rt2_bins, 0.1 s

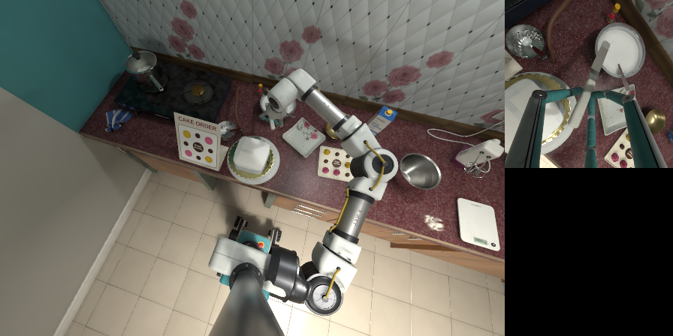R 656 93 210, 33 10 -94, 35 -93 2, 11, tips 0 -19 199, 4 8 199, -2 8 198. Base. Camera 115 15 959, 34 12 -93, 32 -95 0

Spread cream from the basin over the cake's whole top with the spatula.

0 113 114 129 128 126 148 148 128 128 128 128 128 128 128 128 128 128 128 128
